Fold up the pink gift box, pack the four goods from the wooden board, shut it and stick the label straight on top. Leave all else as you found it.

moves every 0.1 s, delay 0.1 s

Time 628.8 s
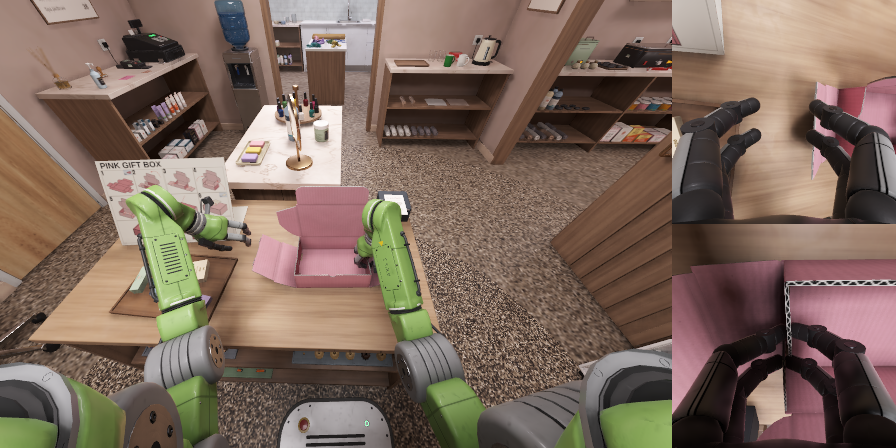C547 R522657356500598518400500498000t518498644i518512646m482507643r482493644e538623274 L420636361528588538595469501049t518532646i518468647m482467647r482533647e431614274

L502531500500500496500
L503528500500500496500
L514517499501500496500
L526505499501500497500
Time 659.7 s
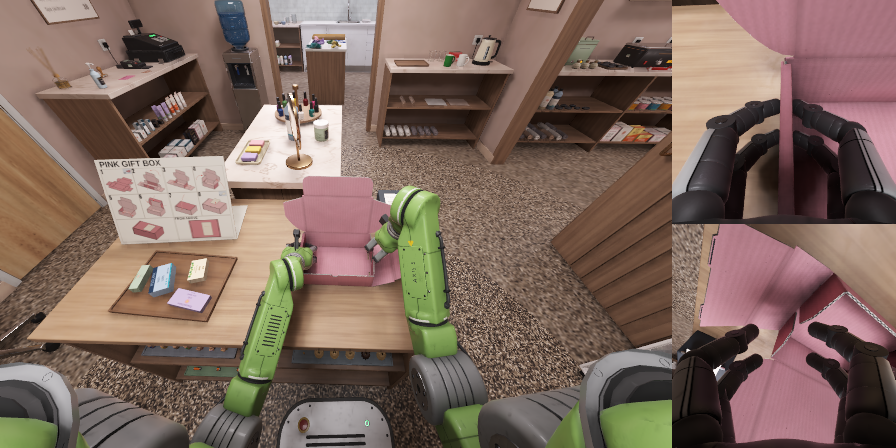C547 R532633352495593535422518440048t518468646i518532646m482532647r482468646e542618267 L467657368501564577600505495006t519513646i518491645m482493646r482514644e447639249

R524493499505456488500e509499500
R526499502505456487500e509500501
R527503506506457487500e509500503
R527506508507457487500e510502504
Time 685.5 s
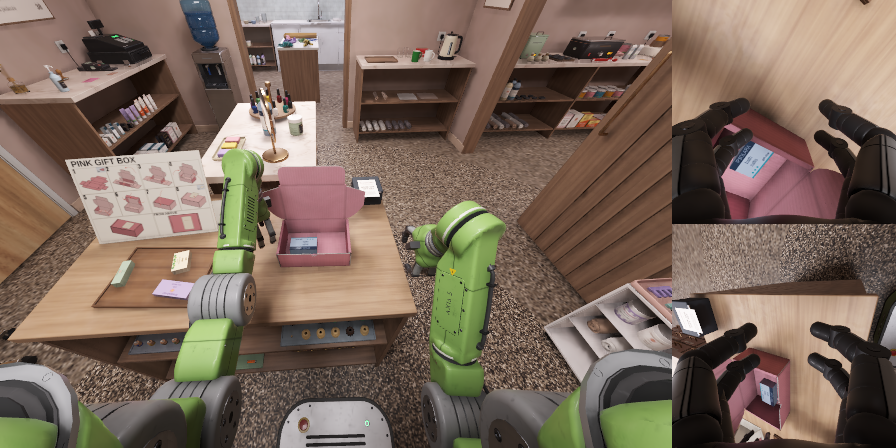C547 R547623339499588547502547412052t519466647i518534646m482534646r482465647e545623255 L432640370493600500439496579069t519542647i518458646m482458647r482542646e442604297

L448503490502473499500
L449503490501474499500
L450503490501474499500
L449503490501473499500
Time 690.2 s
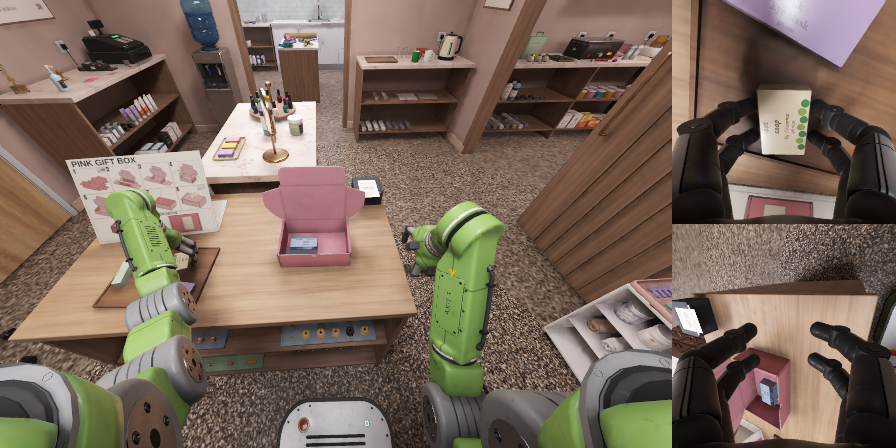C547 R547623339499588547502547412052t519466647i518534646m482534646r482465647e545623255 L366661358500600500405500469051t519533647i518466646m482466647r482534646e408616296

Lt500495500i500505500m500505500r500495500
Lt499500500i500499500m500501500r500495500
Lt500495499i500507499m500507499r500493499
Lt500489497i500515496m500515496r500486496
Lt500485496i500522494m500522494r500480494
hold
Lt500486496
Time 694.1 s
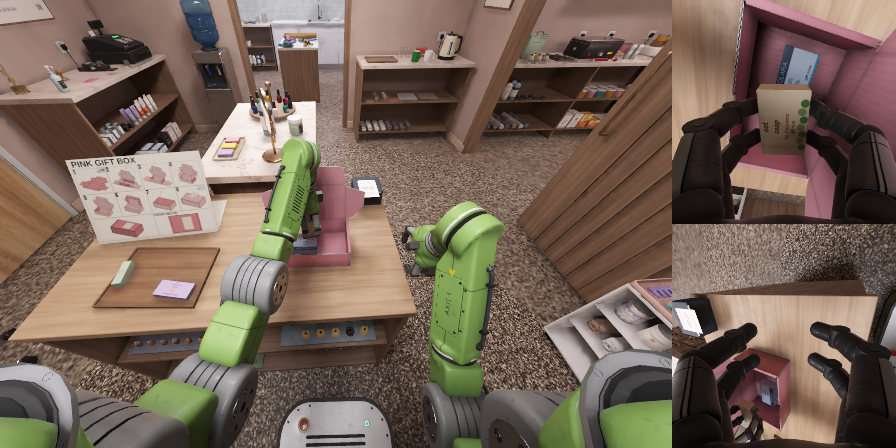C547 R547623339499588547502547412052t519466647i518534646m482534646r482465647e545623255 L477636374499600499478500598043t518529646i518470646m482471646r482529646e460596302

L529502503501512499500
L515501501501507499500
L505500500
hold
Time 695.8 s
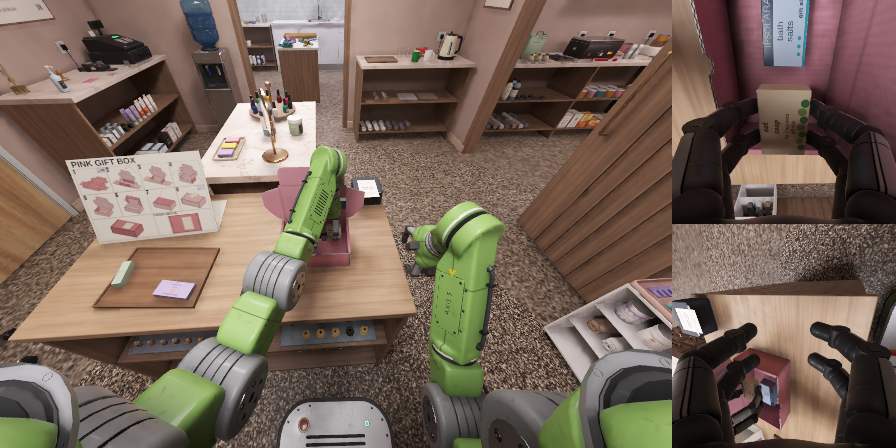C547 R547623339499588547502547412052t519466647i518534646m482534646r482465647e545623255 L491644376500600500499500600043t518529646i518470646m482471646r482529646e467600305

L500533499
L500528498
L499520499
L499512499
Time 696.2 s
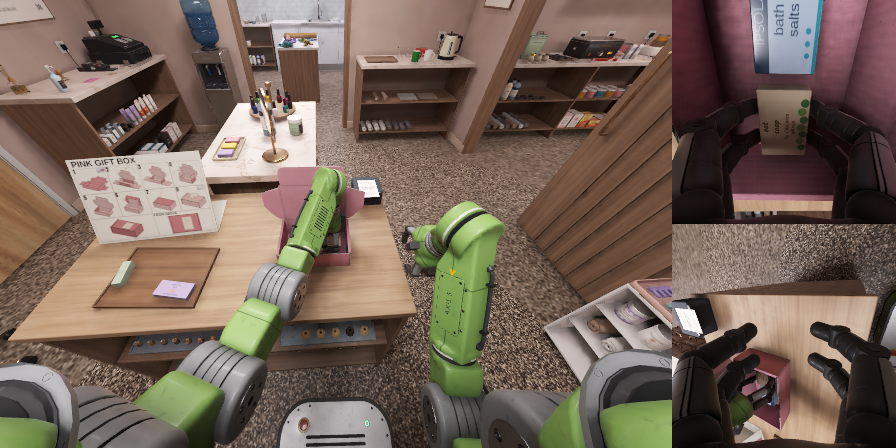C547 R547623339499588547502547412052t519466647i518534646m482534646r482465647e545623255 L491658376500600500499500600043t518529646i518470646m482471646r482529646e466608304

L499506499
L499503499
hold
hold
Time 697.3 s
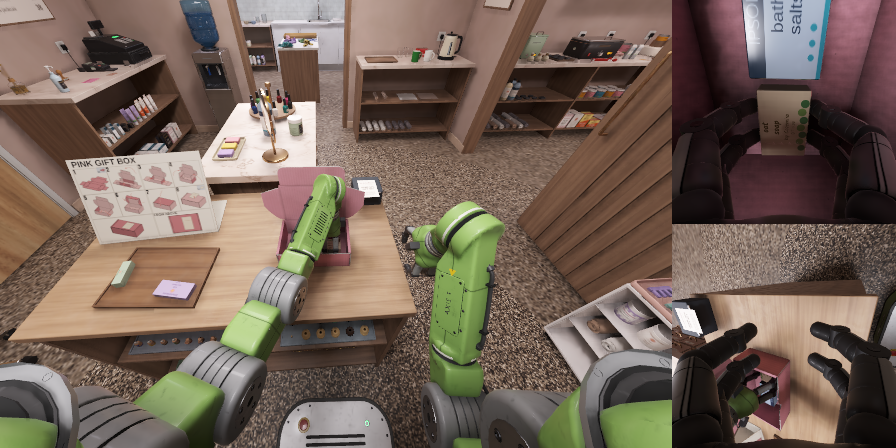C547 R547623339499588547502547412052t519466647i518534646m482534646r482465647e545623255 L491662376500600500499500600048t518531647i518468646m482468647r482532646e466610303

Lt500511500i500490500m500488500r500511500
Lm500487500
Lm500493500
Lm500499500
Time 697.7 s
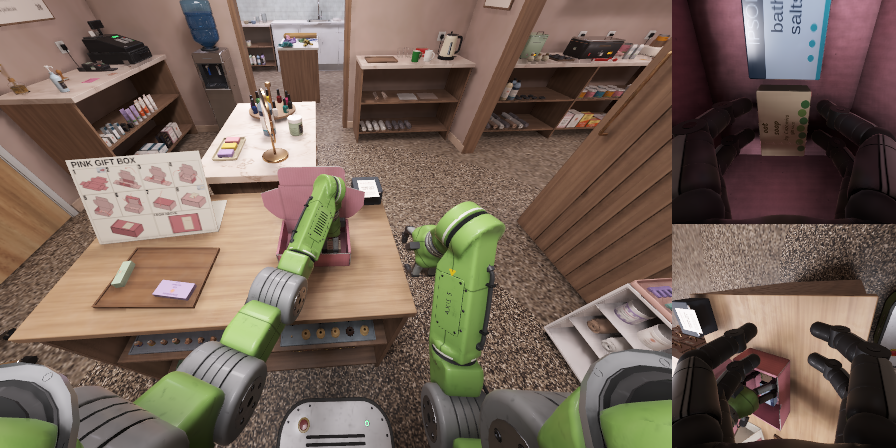C547 R547623339499588547502547412052t519466647i518534646m482534646r482465647e545623255 L491662376500600500499500600067t518541647i518459647m482458647r482541647e466610303

hold
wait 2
L500495499
L500489499
L500478498
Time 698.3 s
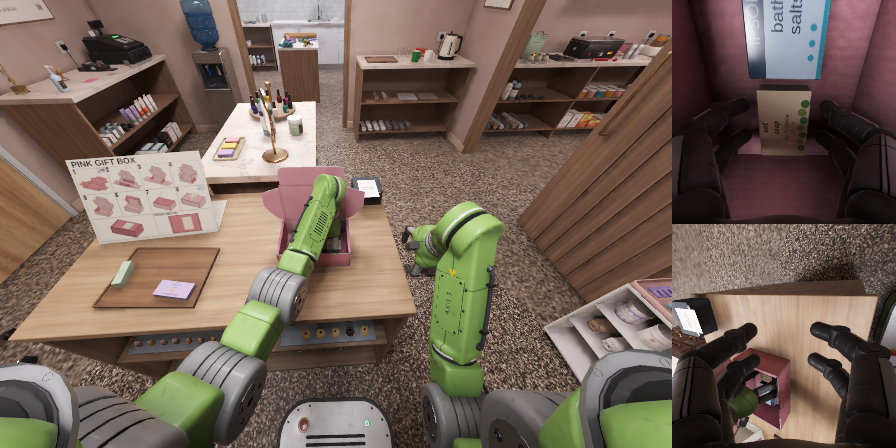C547 R547623339499588547502547412052t519466647i518534646m482534646r482465647e545623255 L491662376500600500499500600069t518543647i518458646m482456647r482543646e466610303

L499466498
L495457498500497500500
L489456498499493500500
L477462496499487500500
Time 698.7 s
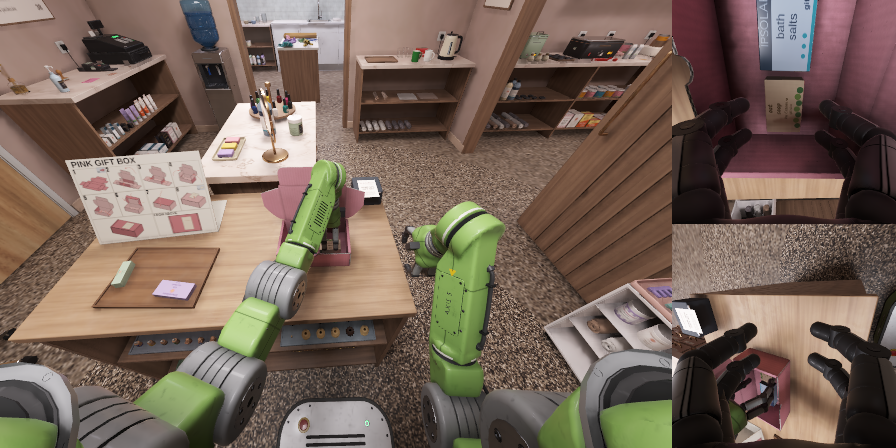C547 R547623339499588547502547412052t519466647i518534646m482534646r482465647e545623255 L490648376500600501497499600070t518543647i518457646m482457647r482543646e466604304

L461472494500478500500
L448482491499470500500
L439488490499464500500
L434492489499461500500
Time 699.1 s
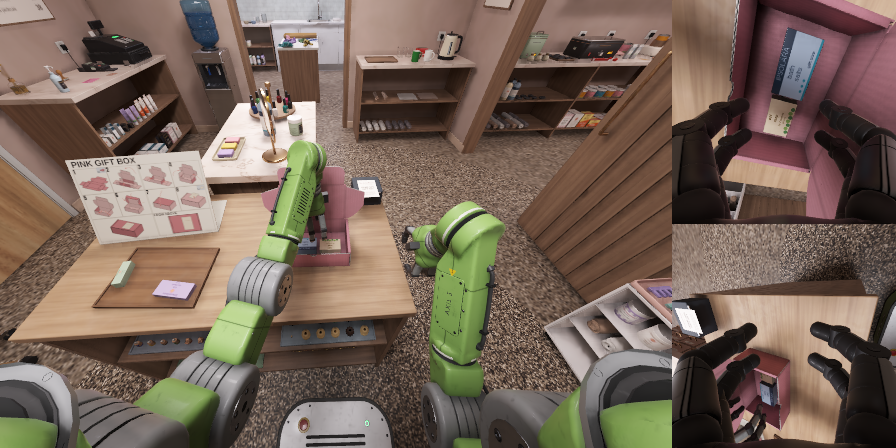C547 R547623339499588547502547412052t519466647i518534646m482534646r482465647e545623255 L475636374500600501467499594070t518543647i518457646m482457647r482543646e459599302

L432493489499460500500
L434493489499461501500
L434493489499460501500
L436495486499460500500
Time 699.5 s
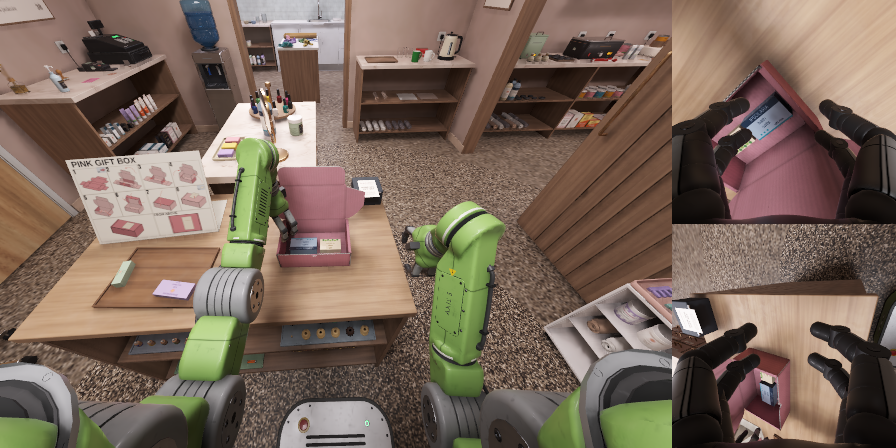C547 R547623339499588547502547412052t519466647i518534646m482534646r482465647e545623255 L447632370501600501420500561070t518543647i518457646m482457647r482543646e446598297

L440499483499461500500
L445504479499461501500
L450508476499461501500
L452510473500461501500
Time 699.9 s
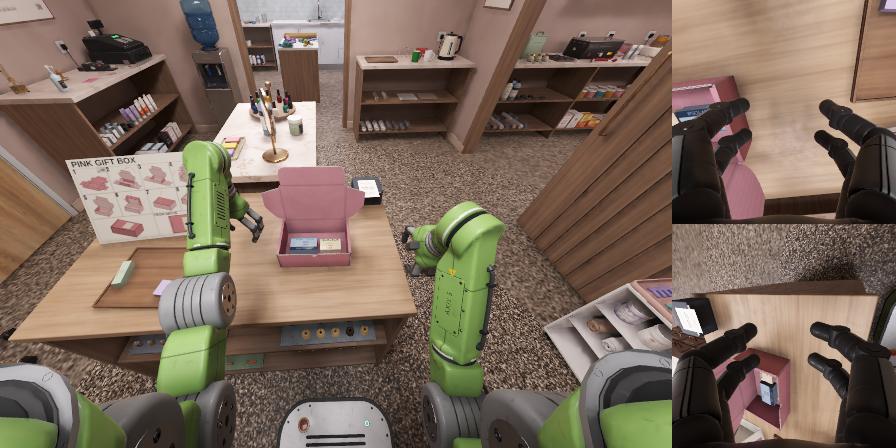C547 R547623339499588547502547412052t519466647i518534646m482534646r482465647e545623255 L422632363501600500400501506070t518543647i518457646m482457647r482543646e436598292

Re500501501 L454511472500461501500e485503480
L455512472499461500500e486501483
L455512472499461500500e485508487
L454513472500461501500e484510487
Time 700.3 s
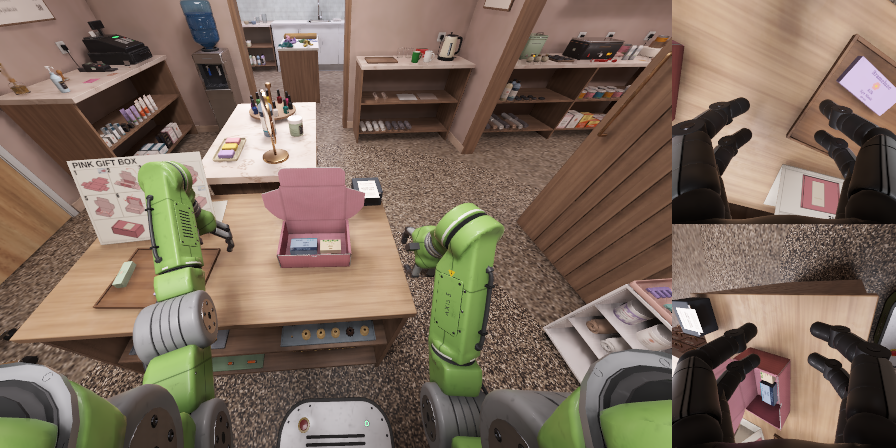C547 R547624339499588547502547412052t519466647i518534646m482534646r482465647e545624255 L401638352500600500414501449070t518543647i518457646m482457647r482543646e428601284

L454512472500461501500e485507487
L457510473500463500500e485504490
L461510475499466500500e486503491
L468508480500472501500e488502494
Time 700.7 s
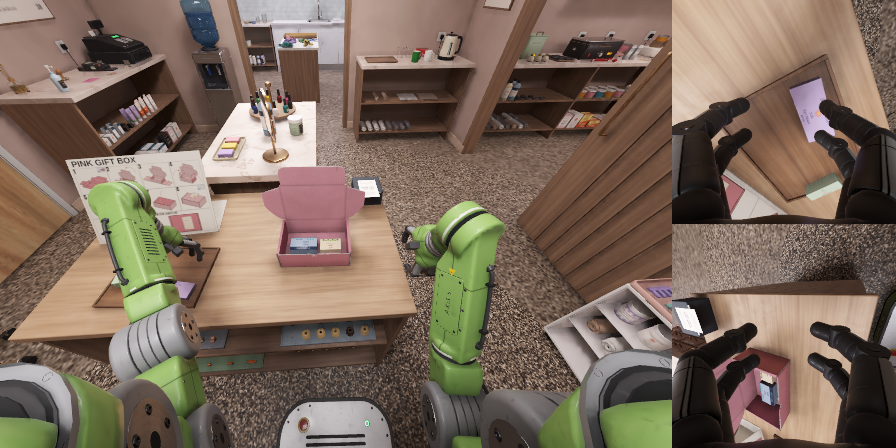C547 R547623339499588547502547412052t519466647i518534646m482534646r482465647e545623256 L381642340501600500456501410070t518543647i518457646m482457647r482543646e422603279

L479505486500481501500e492504496
L489502492500490501500
L496500496500496501500
hold
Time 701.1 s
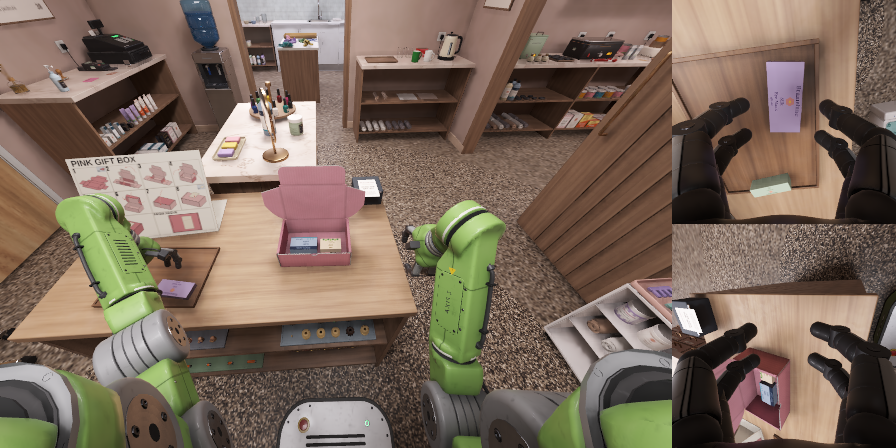C547 R547623339499588547502547412052t519466647i518534646m482534646r482465647e545623256 L371645334500600500486500401070t518543647i518457646m482457647r482543646e418604277

L501499499
hold
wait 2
L502499500
hold
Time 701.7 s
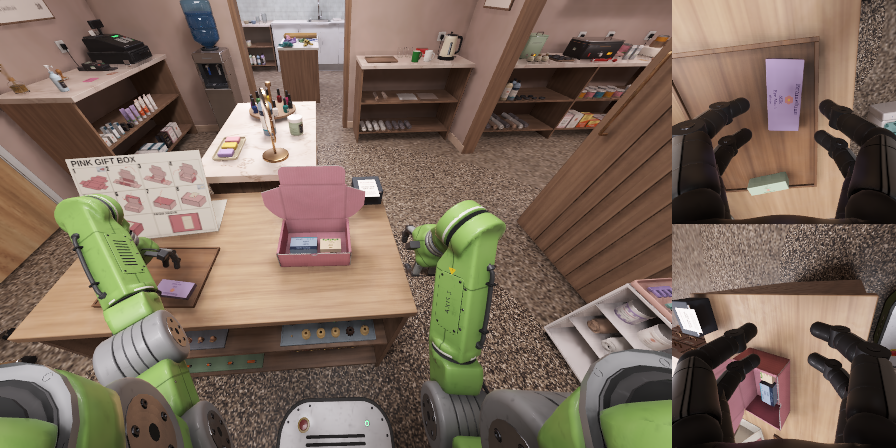C547 R547623339499588547502547412052t519466647i518534646m482534646r482465647e545623256 L371645334500600500486500401070t518543647i518457646m482457647r482543646e418604277

L502499499
hold
hold
L501505499
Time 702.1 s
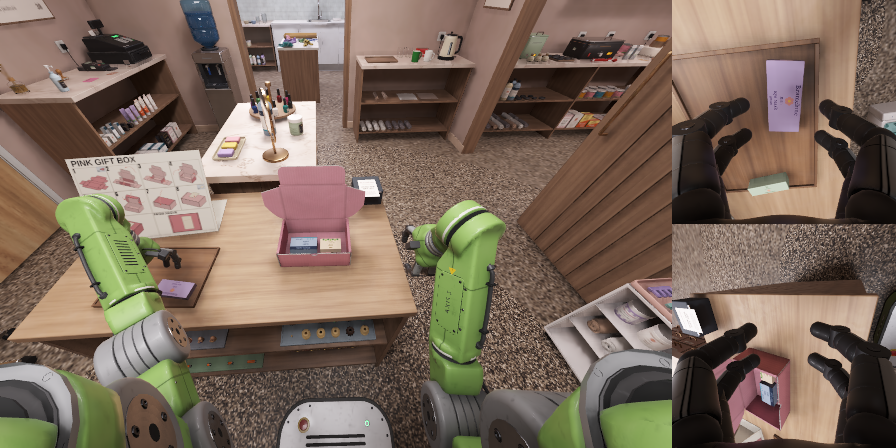C547 R547623339499588547502547412052t519466647i518534646m482534646r482465647e545623256 L371645334500600500486500401070t518543647i518457646m482457647r482543646e418604276

L501512499
L501519498500499500500
L501524498
L500524499
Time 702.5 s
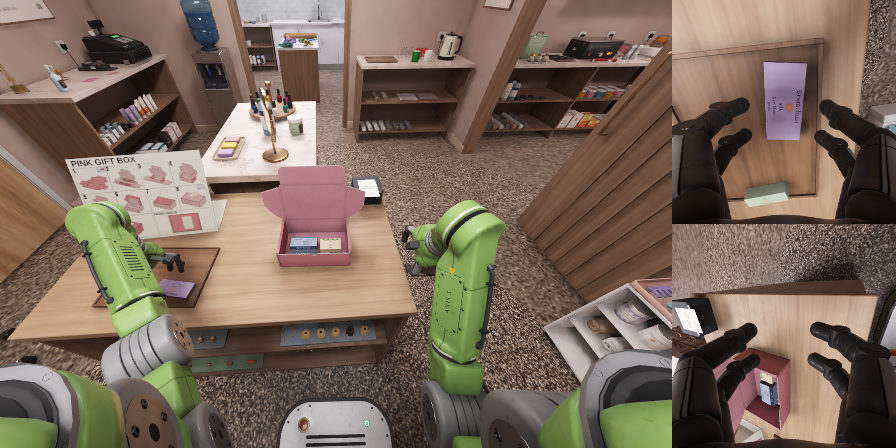C547 R547623339499588547502547412052t519466647i518534646m482534646r482465647e545623256 L371651333500600500487500401070t518543647i518457646m482457647r482543646e418608276

L501521499
L501515499
L501509499
hold
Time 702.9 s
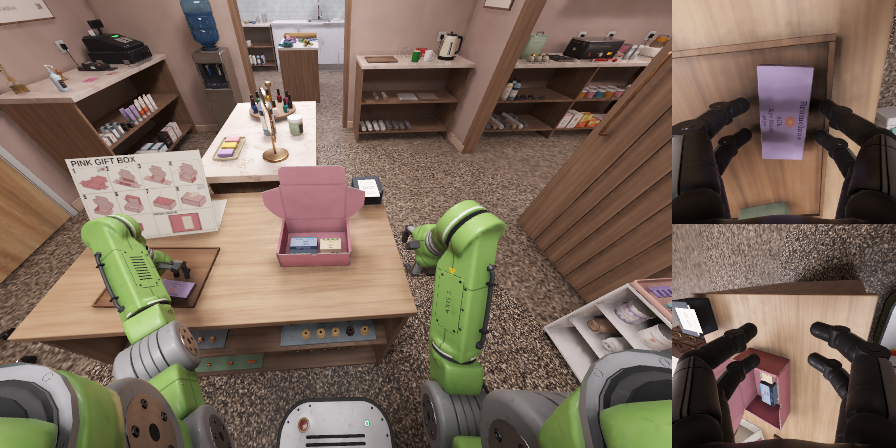C547 R547623339499588547502547412052t519466647i518534646m482534646r482465647e545623256 L371660334500600500487500401070t518543647i518457646m482457647r482543646e419614275

L501502499
hold
hold
Lt500495500i500505500m500505500r500495500
hold
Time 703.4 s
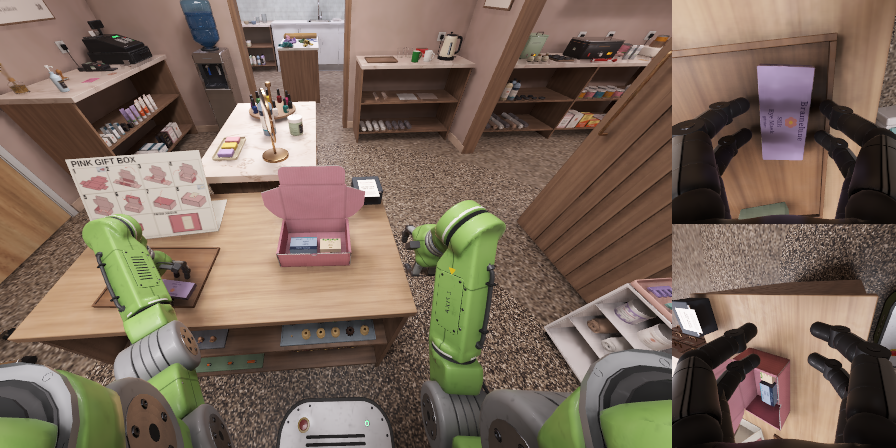C547 R547623339499588547502547412052t519466647i518534646m482534646r482465647e545623256 L371660334500600500487500401070t518543647i518457646m482457647r482543646e418614276

Li500505500m500505500r500495500
Lt500495500i500505500m500505500r500495500
Lt500495500i500505500m500505500r500495500
Lt500495500i500505500m500505500r500495500
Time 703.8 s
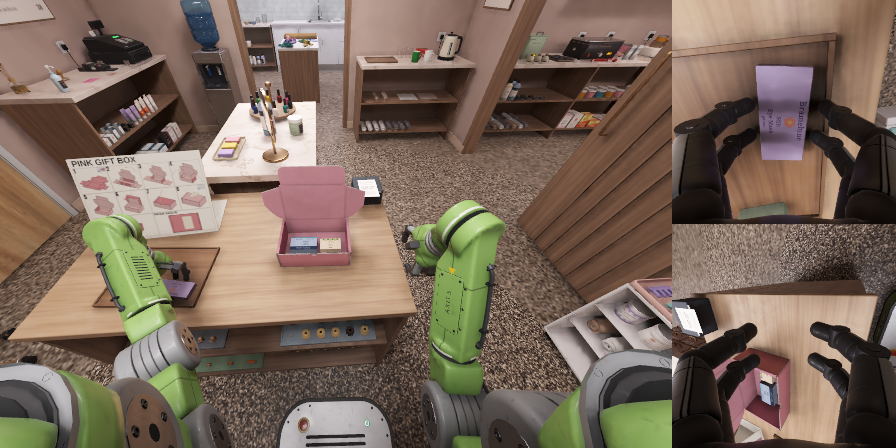C547 R547623339499588547502547412052t519466647i518534646m482534646r482465647e545623256 L371660334500600499487499401062t518542646i518464646m482463647r482536646e418614276

Lt500495500i500505500m500505500r500495500
Lt500495500i500505500m500505500r500495500
Lt500495500i500505500m500505500r500495500
Lt500495500i500499500m500506500r500500501
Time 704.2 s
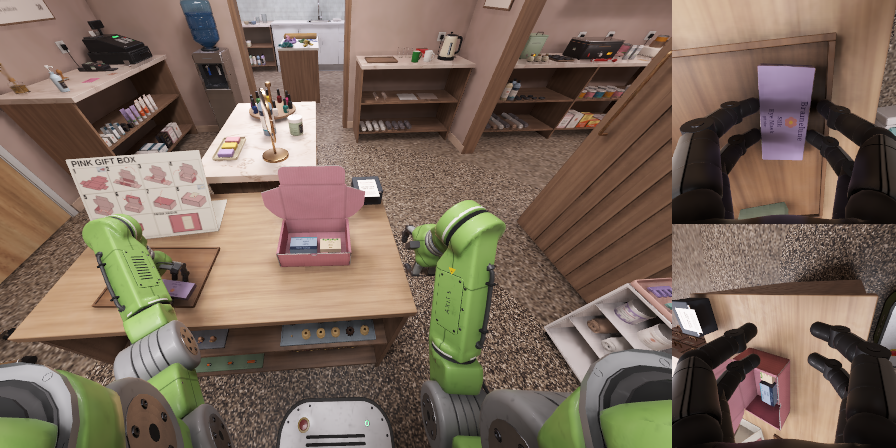C547 R547623339499588547502547412052t519466647i518534646m482534646r482465647e545623256 L371660334500600499487499401056t518540646i518469647m482468647r482532647e418614276

Lt500495500i500499500m500500499r500501500
Lt500495500r500500499
Lt500495500m500499500r500499499
Lt500495500r500499500
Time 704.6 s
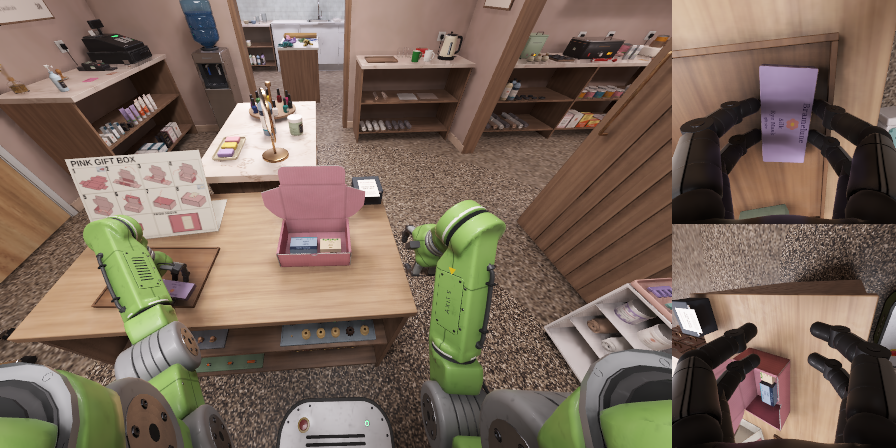C547 R547623339499588547502547412052t519466647i518534646m482534646r482465647e545623256 L371660333500600500487500401051t518534647i518468647m482468646r482533647e419615275

Lt500495500
Lt500497499i500506499m500506499r500495499
Lt500493498i500515496m500515496r500487497
Lt500488497i500523494m500522494r500480495
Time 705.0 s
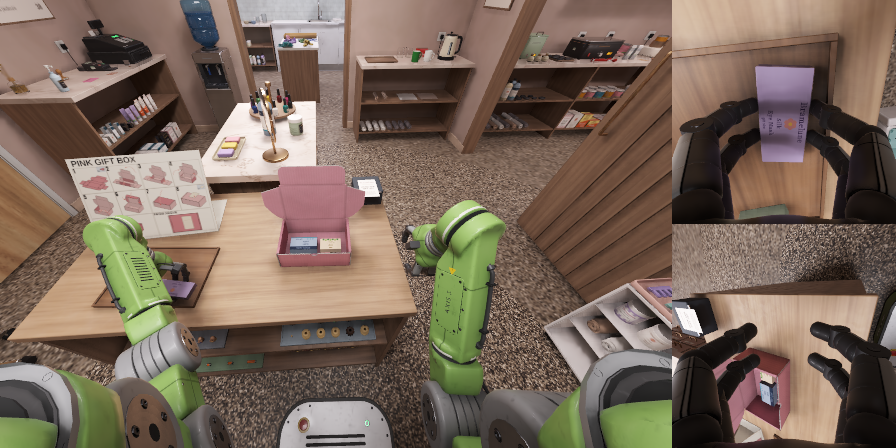C547 R547623339499588547502547412052t519466647i518534646m482534646r482465647e545623256 L371660334500600500487500401047t518531646i518469647m482469647r482532646e419615275

Lt500487497r500480495
Li500519495
Lt500486496i500518495m500518495
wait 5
L501496499
L501491499
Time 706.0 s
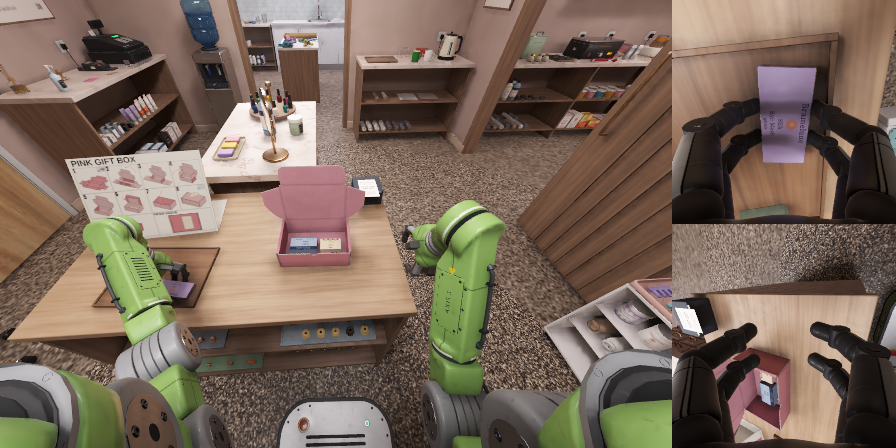C547 R547623339499588547502547412052t519466647i518534646m482534646r482465647e545623256 L371660334500600500487500401044t518531646i518471646m482471646r482531646e419615275

L501482499
L502472500
L509468503500503500500
L519470507500508500500
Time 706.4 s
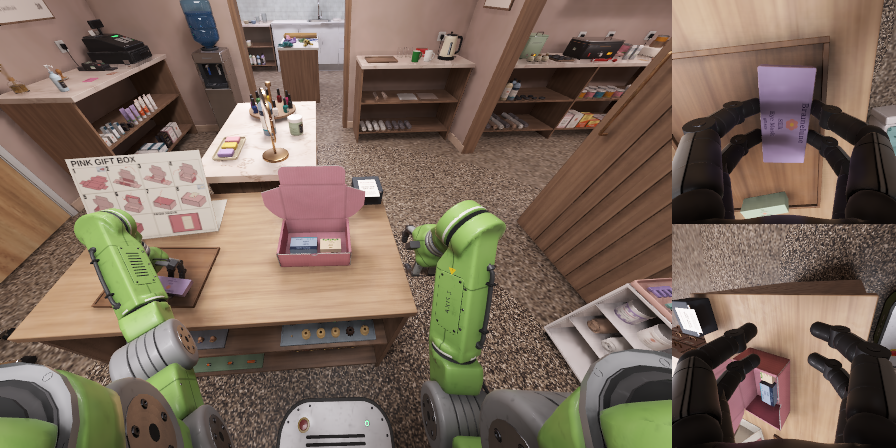C547 R547623339499588547502547412052t519466647i518534646m482534646r482465647e545623256 L371653334500600500487500401044t518531646i518471646m482471646r482531646e419611276

L532477513499514500500
L545485520499519500500
L554491524500522500500
L558494526500524499500
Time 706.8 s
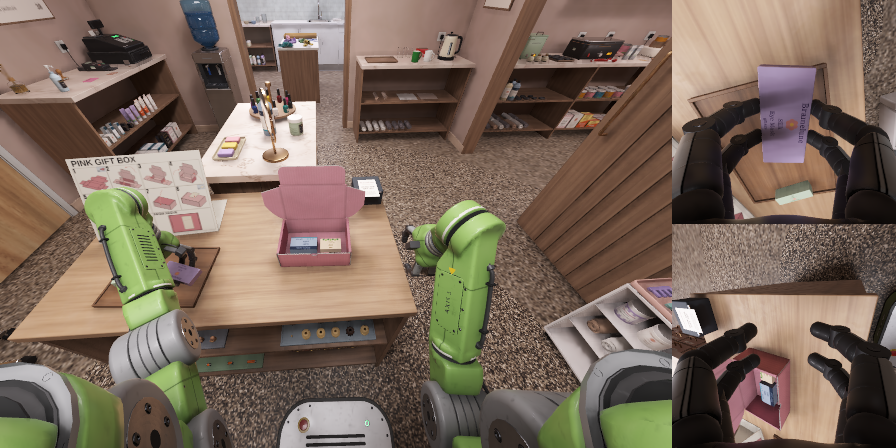C547 R547623339499588547502547412052t519466647i518534646m482534646r482465647e545623256 L384643340499600500468500405044t518531646i518471646m482471646r482531646e424604278

L558495526500525499500
L559495526500525499500e520492511
L559495526500525500500e520492513
L559495526501525500500e520493516
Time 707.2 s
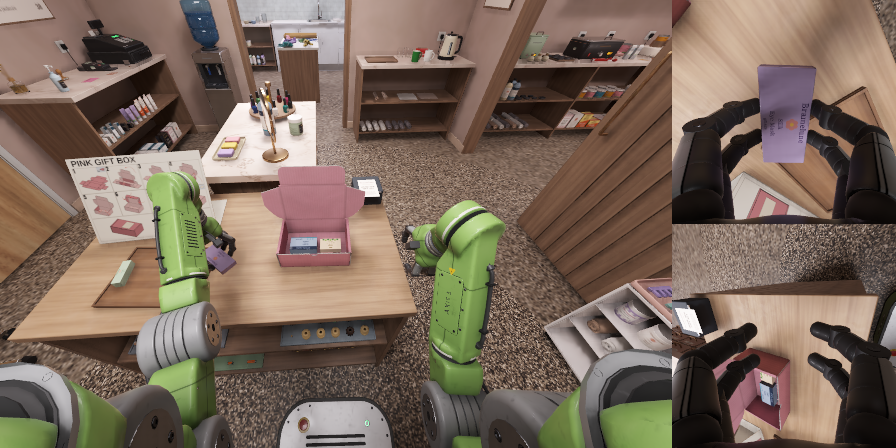C547 R547623339499588547502547412052t519466647i518534646m482534646r482465647e545623256 L410642351500600499436499423044t518531646i518471646m482471646r482531646e433602281

L559495526501525499500e520494519
L560494526500525499500e520493522
L559495526500525499500e521492524
L558495526501525499500e522490524
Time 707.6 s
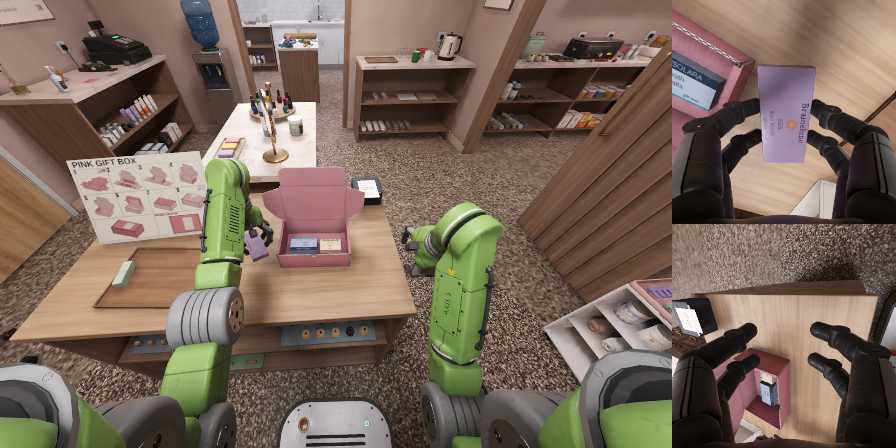C547 R547624339499588547502547412052t519466647i518534646m482534646r482465647e545624255 L435641363499600499412499452044t518531646i518471646m482471646r482531646e442600289

L556495525501524499500e523490524
L552495523501521499500e522490522
L541496518501517499500e518491518
L527497512502512499500e512494512
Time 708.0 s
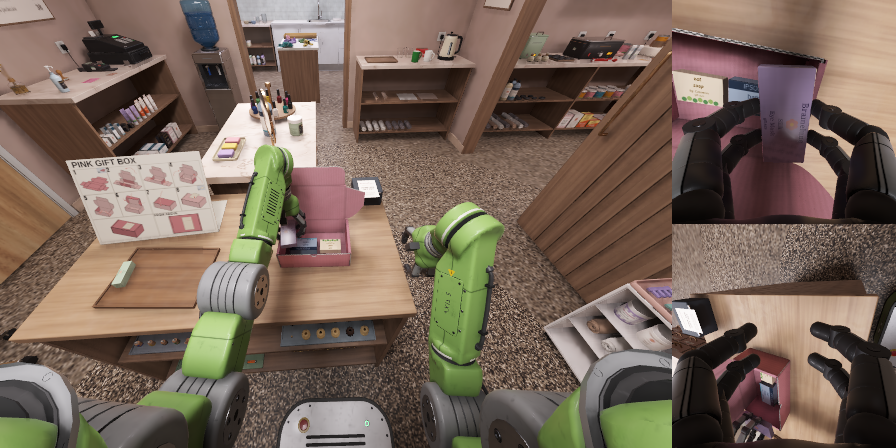C547 R547624339499588547502547412052t519466647i518534646m482534646r482465647e545623255 L460639373499600499401499486044t518531646i518471646m482471646r482531646e452594299

L515498506502507499500
hold
L500498500
hold
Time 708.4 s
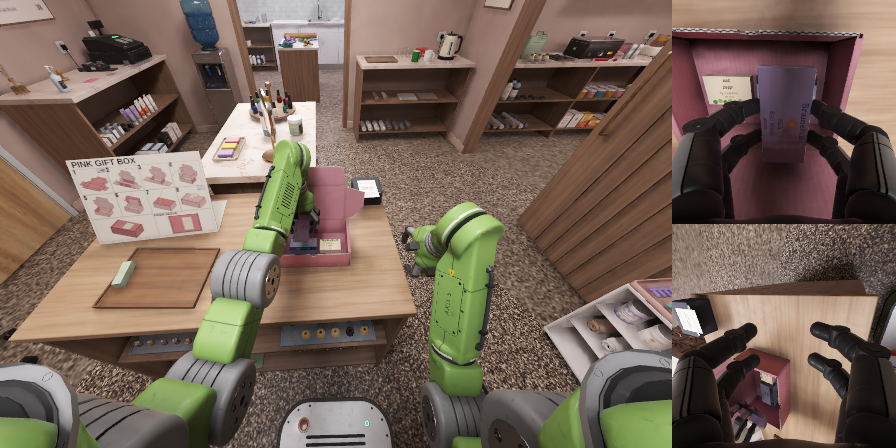C547 R547624339499588547502547412052t519466647i518534646m482534646r482465647e545623255 L468638377500600500400500498044t518531646i518471646m482471646r482531646e456592302

hold
hold
hold
L498500499
hold
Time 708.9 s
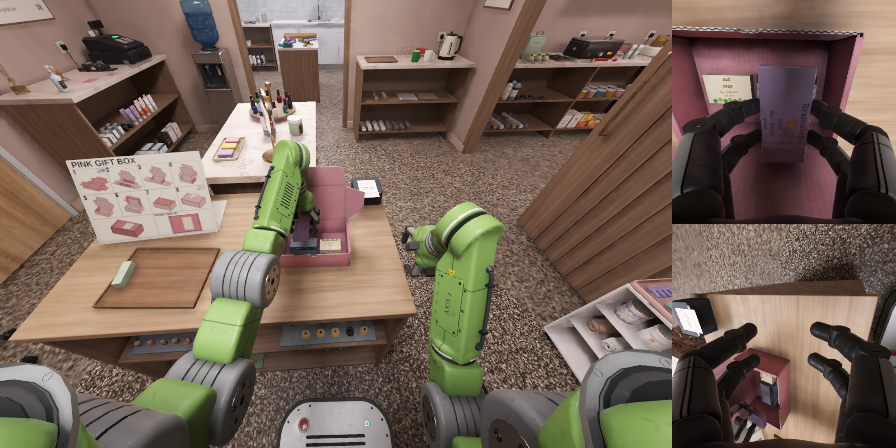C547 R547624339499588547502547412052t519466647i518534646m482534646r482465647e545623255 L468638377500600500400500498044t518531646i518471646m482471646r482531646e455592303

hold
hold
L500505499
L500513499
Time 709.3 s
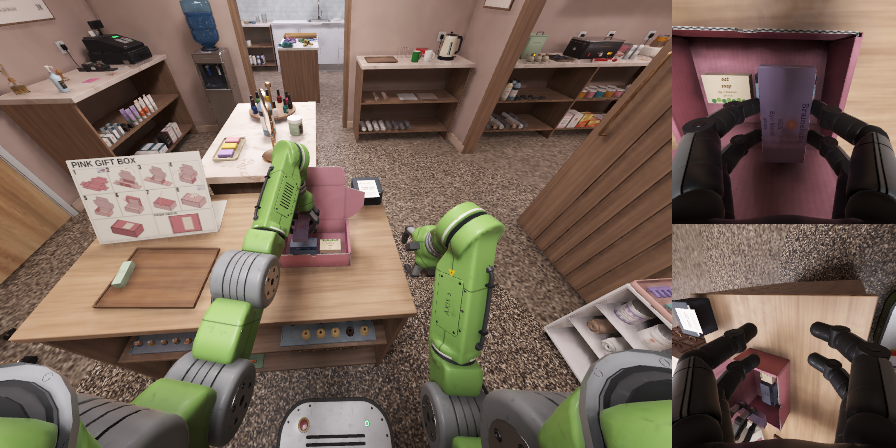C547 R547624339499588547502547412052t519466647i518534646m482534646r482465647e545623255 L467638377500600500400500498044t518531646i518471646m482471646r482531646e455593303

L499524498
L499531498
L499530498
L500523499
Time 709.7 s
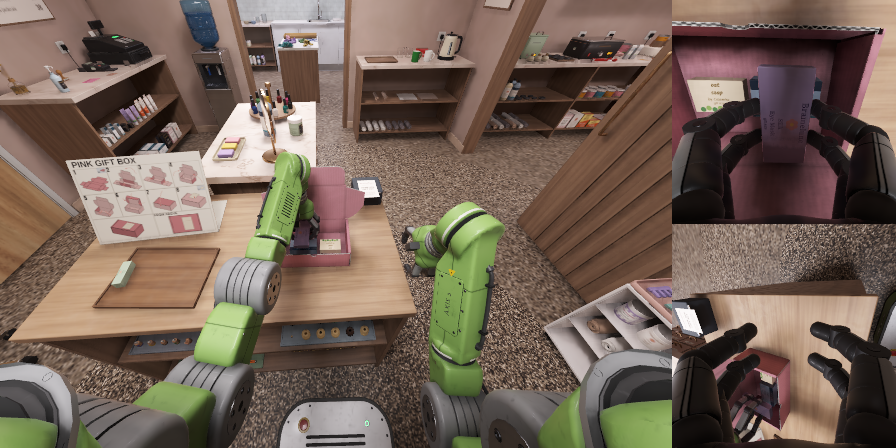C547 R547624339499588547502547412052t519466647i518534646m482534646r482465647e545623255 L467648377500600500400500498044t518531646i518471646m482471646r482531646e455599302

L500515499
L500507499
L500502499
hold
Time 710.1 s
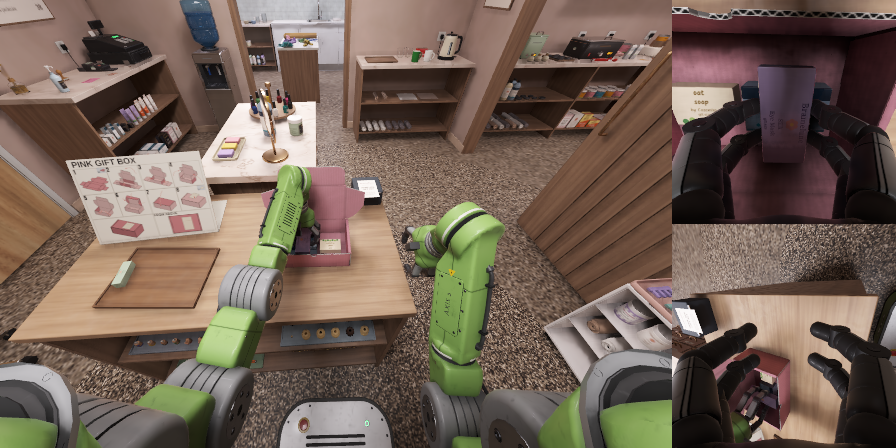C547 R547624339499588547502547412052t519466647i518534646m482534646r482465647e545623255 L467655377500600500400500498044t518531646i518471646m482471646r482531646e455603301

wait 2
Lt500493499i500509499m500510498r500490498
Lt500501500i500501500m500501500r500499500
Li500499500m500499500r500501500
Lt500501500i500499500m500499500r500501500
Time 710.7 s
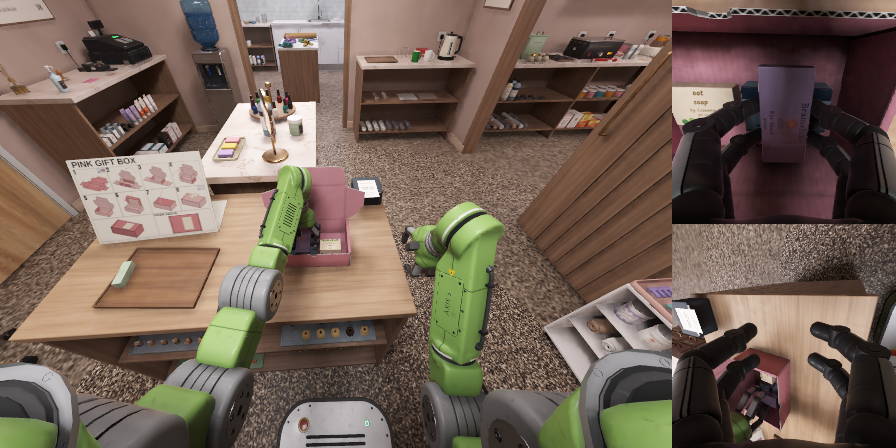C547 R547624339499588547502547412052t519466647i518534646m482534646r482465647e545623255 L467656377500600500400500498047t518532646i518470646m482470646r482532646e455604301

Lt500501500i500499500m500498500r500502500
Lt500502500i500498500m500498500r500502500
Lt500508500i500491500m500491500r500507500
Lt500507500m500492500r500506500
Lt500504500m500494500
hold
